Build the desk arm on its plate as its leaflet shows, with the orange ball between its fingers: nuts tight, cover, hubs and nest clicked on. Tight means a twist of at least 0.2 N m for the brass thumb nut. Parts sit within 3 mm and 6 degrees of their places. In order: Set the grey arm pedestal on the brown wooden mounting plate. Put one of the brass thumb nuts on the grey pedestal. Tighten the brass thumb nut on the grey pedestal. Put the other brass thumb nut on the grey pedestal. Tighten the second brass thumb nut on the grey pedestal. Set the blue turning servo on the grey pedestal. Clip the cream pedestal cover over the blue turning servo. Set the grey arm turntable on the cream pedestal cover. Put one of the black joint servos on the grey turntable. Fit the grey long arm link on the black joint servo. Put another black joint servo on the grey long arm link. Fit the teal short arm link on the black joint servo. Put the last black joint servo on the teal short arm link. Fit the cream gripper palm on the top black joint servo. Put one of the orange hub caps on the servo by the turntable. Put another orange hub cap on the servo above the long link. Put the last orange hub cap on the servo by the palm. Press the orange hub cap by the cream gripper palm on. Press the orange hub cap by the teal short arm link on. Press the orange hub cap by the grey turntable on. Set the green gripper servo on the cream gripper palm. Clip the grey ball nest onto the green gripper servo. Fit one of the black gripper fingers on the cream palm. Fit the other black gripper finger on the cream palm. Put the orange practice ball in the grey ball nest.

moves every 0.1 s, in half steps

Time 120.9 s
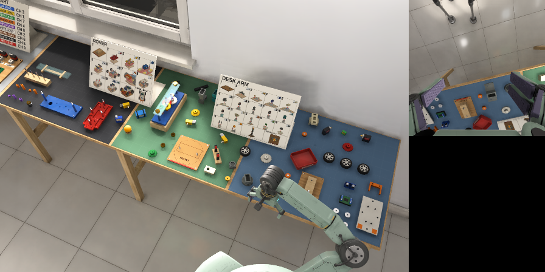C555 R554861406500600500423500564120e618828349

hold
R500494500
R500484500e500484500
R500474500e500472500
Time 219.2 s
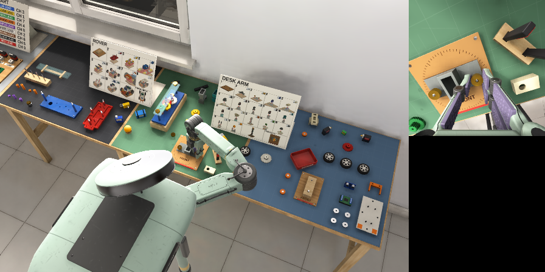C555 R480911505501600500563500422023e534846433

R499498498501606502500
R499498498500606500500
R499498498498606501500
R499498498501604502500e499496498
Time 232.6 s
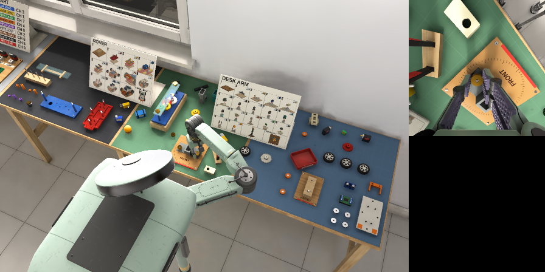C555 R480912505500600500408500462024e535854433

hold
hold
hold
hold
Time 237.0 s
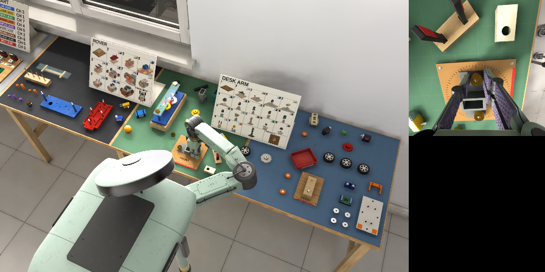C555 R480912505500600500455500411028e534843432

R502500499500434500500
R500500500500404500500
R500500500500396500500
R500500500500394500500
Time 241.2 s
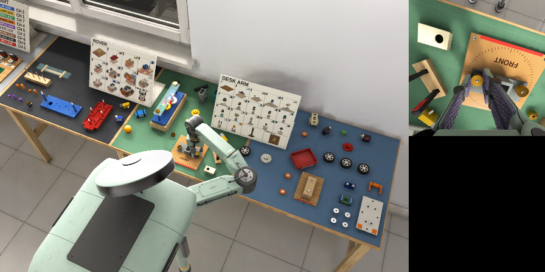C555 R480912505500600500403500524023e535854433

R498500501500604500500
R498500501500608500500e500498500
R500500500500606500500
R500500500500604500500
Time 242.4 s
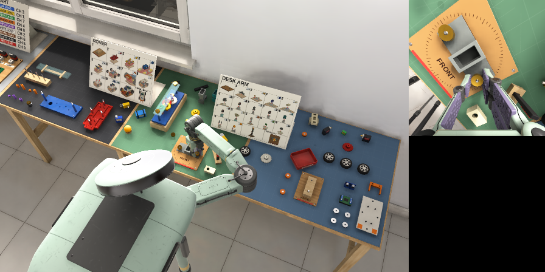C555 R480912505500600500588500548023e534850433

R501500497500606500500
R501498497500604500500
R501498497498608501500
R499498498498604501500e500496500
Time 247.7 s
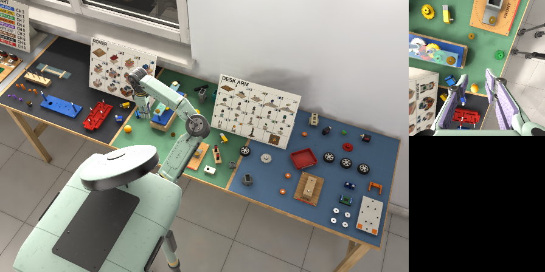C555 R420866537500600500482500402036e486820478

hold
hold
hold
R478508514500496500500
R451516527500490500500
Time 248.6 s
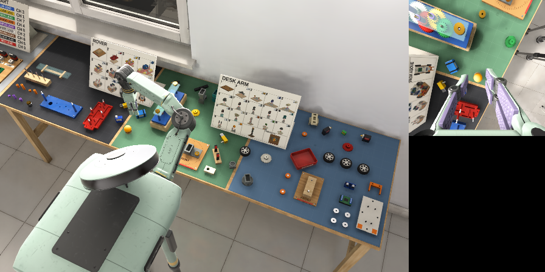C555 R401872548500600499494499400036e468824491

R409528552503484501500
R411530551503484501500
R414536549503484501500
R419546545503484501500
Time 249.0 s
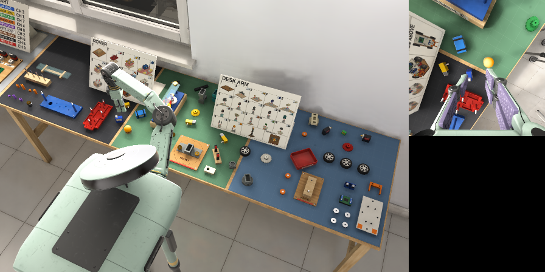C555 R381879560500600499506499400036e446830499

R441568534503488501500
R466586521502494499500
R485580511
R495558504
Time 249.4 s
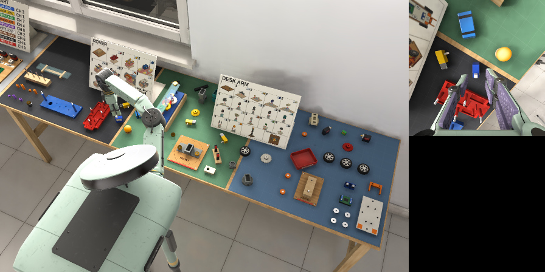C555 R372895565501600499512499401036e436839501

R500532500
hold
hold
R500500500
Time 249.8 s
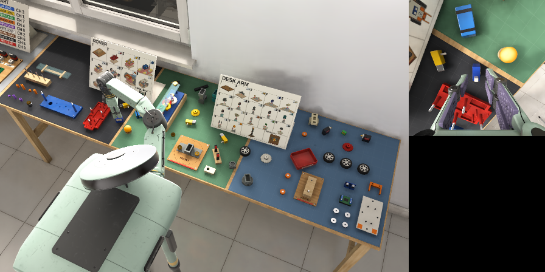C555 R372899565500600500512500401036e437841502

hold
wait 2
R498520501
R496542502
R496548502
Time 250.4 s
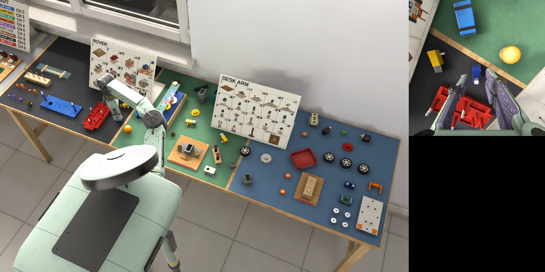C555 R372904565500600500512500401036e436843502

R498540501
R500520500
R500506500
hold
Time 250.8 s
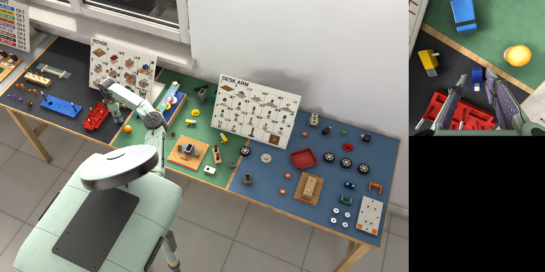C555 R372909565500600500512500401036e436845502

R500500500500500500464
hold
hold
hold
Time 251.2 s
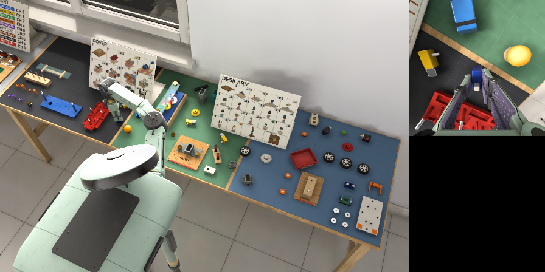C555 R372909565500600500512500401020e436845502

hold
hold
hold
hold
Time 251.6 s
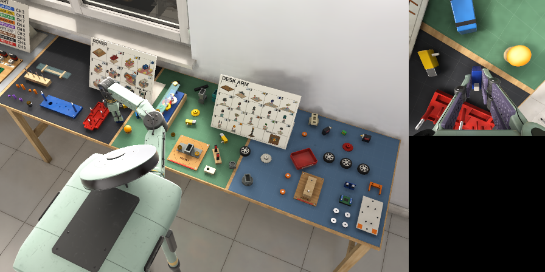C555 R372909565500600500512500401019e436845502

hold
hold
R500472500
R500442500
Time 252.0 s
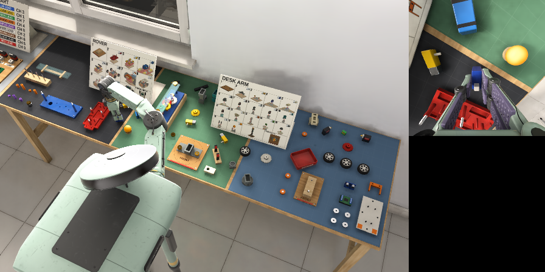C555 R372905565500600500512500401019e436844502

R500416500
R499400498
R505394491500498500500
R512400482500494500500
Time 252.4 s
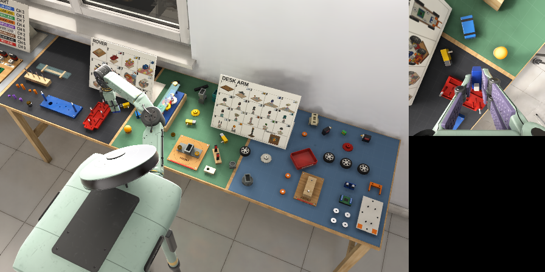C555 R372884564500600500513500401019e435834500

R531426461500488500500
R549450436500480500500e589472484
R562476421498476501500
R566494415497474499500
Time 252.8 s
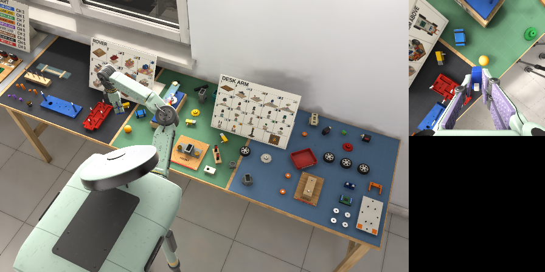C555 R383874550500600501528501404019e452827497

R569502416497472499500
R572502419497472499500
R578500423496472500500
R583500430497472499500
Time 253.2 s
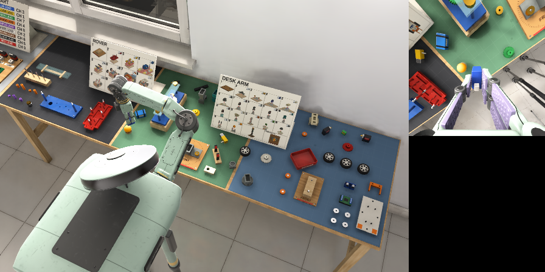C555 R399874532500600501548501412019e474826488

R586502437498472501500e590514451
R591502442498472501500e588518445
R597502448497472499500e585520440
R599500456497474499500e577522437
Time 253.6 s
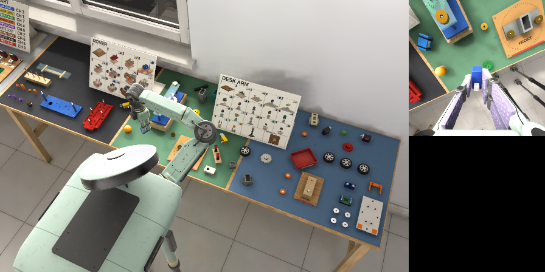C555 R420875520500600501565501424019e494829476

R600500464497474499500
R603502471497472499500e566508424
R606502479497472499500e557496419
R609502484500472500500e553506419
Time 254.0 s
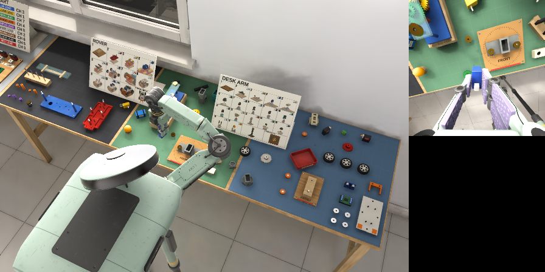C555 R442875515500600500579500439019e509831459

R606500490500474500500e543504423
R608504493499474498500e535496424
R598522495499476498500e530512437
R585544496500478500500
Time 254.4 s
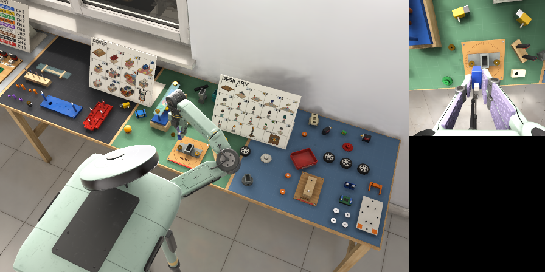C555 R464878513500600500589500455019e517833443

R556566498500486500500
R526580500501494497500
R507574501501498497500
R500556500
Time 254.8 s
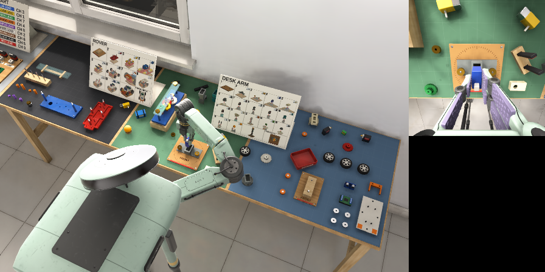C555 R470894513500600500591500460019e521842439

R498530501
R500510500
hold
hold
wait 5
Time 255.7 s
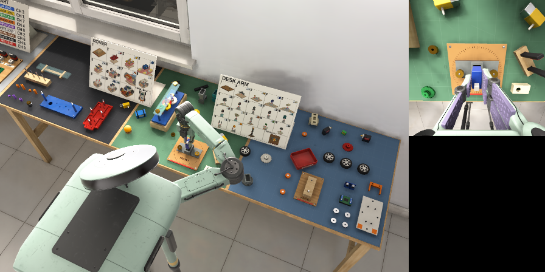C555 R470896513500600501591500459019e521844438

R499508498
R499518498
R500520500
R500518500
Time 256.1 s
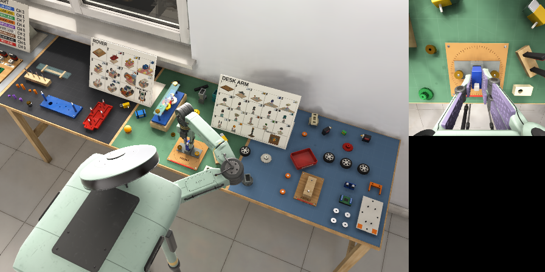C555 R470900513500600500591500459019e521845438

R500518500
R500522500
R500526500
R500524500
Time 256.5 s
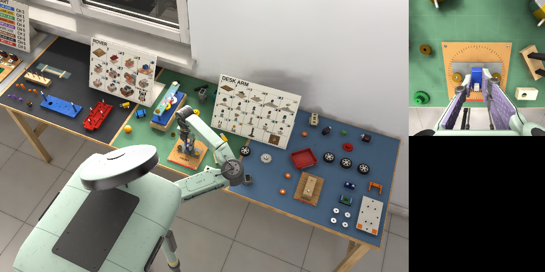C555 R470904513500600500591500459019e521847438

R500514500
hold
hold
R500502500500500500512
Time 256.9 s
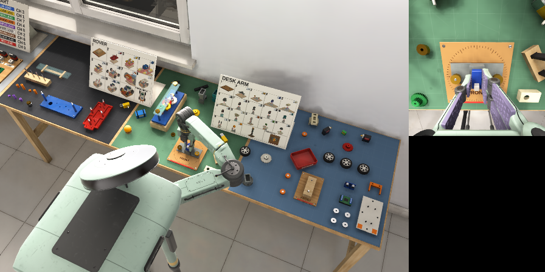C555 R470906513500600500591500459019e522848438

hold
hold
hold
R500498500
hold
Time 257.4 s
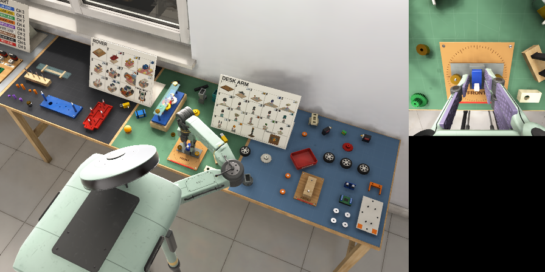C555 R470906513500600500591500459031e522848438

hold
hold
R500476500
R500448500
R502422499500502500500e494466502
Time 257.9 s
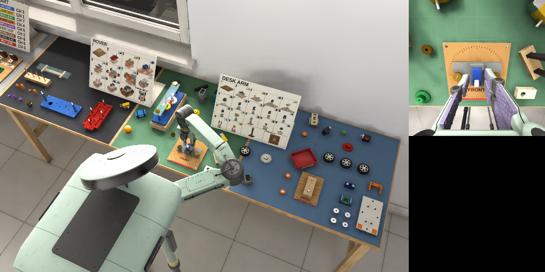C555 R470901513500600501591500459031e521845438

R505412496498506501503e495462498
R513418486498522501500e497458484
R522434475500538500506e501462467
R528462469500548500500
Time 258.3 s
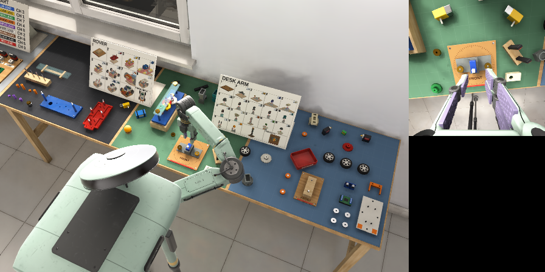C555 R473883510500600501584500445037e521837434

R531488465498552501504
R532498463498554501500
R534500462500556500504
R533500464500554500500
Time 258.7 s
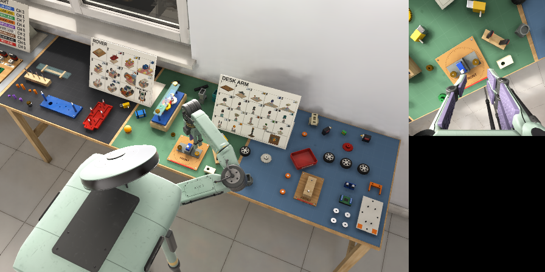C555 R480881502500600500555500416045e522833423

R533500464498554501500
R533500464498554501500
R534500462500556500503e499492446
R532500463500556500500e498496449
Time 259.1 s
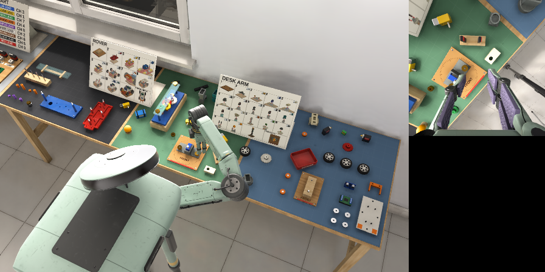C555 R487881494500600500516500401048e522831411

R534502462500556500500e493490449
R533504464498552501500e491488449
R531512465498552501500e491492454
R526538469500546500500e494506461
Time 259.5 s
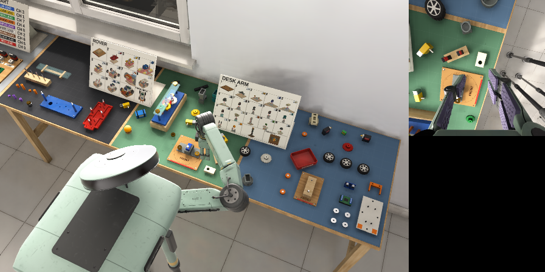C555 R494883486500600500475500403048e521829400

R522564475500536500500e499520468
R512568486500520500500e504524483
R505554496e504518498
R500528500e503512503
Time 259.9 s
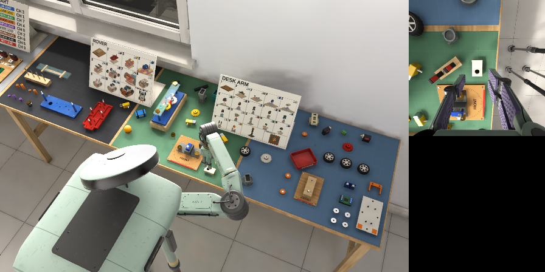C555 R497896482500600500458500409048e521834395

R500508500
hold
hold
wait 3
R497524499
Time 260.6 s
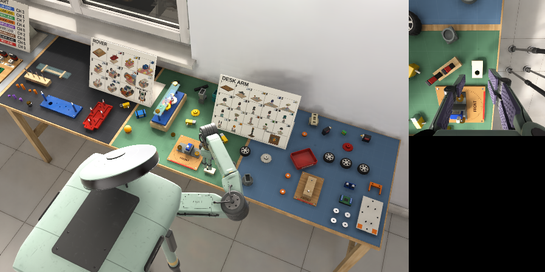C555 R497897482500600500459500409048e521834395

R497548499499502498500
R497562499
R499562498
R500556500
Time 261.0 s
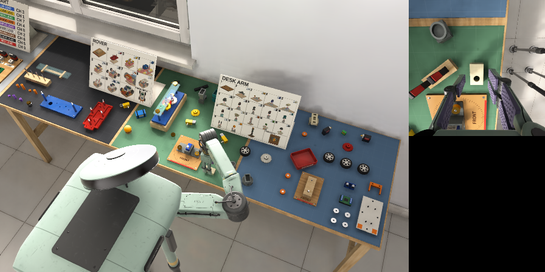C555 R497909482500600500458500409048e523839396

R500544500
R500524500
hold
hold
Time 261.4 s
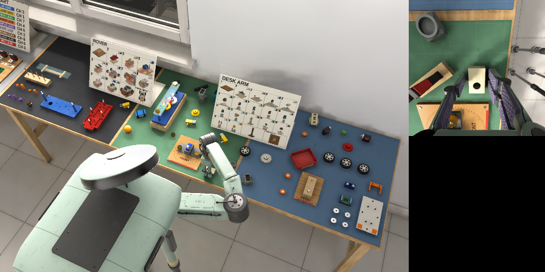C555 R497915482500600500458500409048e523842397

R500500500500500500472
R500500500
hold
hold
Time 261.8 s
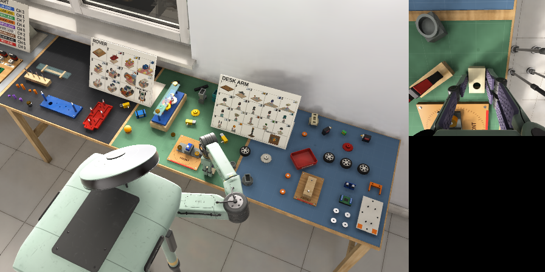C555 R497915482500600500458500409033e523842397

hold
hold
hold
hold
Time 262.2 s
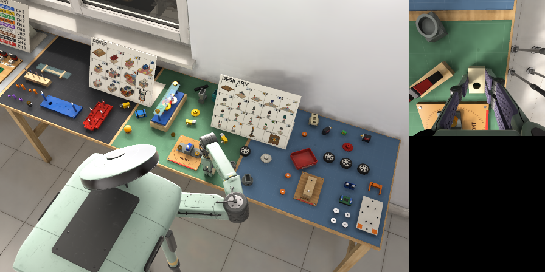C555 R497915482500600500458500409031e523842397

hold
hold
R500474500
R500448500
